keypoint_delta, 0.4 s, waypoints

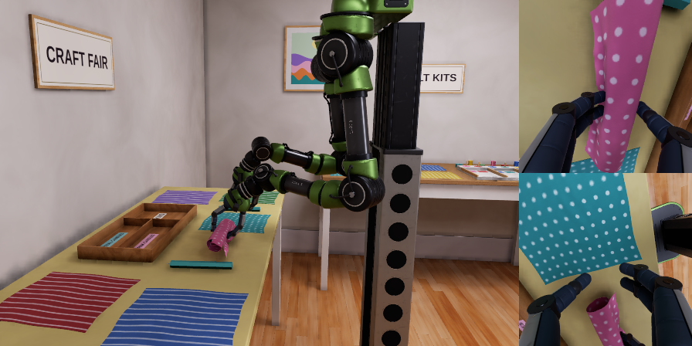R -58 425 1611, 0 100 -1, 95 0 -32, 40, tips 0 -29 146, 12 28 147, -12 28 147. L -106 464 1397, -29 96 1, -95 -29 10, 39, tips 0 50 145, 12 -6 147, -12 -6 148. Base. Camera 1326, 0 18 98, 100 -1 0

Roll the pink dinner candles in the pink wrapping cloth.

R500500500504501498496501501t500500500i500499500m500500500 L534520497453458503413475507t500485500i500511495m500511495
